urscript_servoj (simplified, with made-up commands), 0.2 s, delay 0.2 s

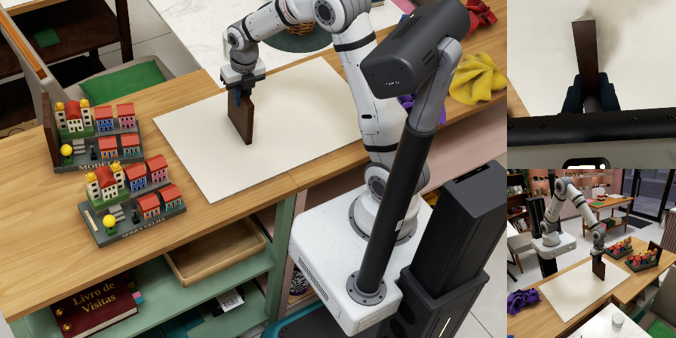R joints -12 30 108 0 42 17, 556 108 133, 0 0 -100, -8 -100 0, 18. Torso joints 530. Base. Camera -591 812 1437, 54 -36 -76, -50 -86 5
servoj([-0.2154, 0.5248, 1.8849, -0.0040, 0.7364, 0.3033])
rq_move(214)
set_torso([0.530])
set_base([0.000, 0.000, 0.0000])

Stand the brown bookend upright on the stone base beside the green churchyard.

servoj([-0.2884, 0.4293, 1.8361, -0.0044, 0.8798, 0.3758])
rq_move(255)
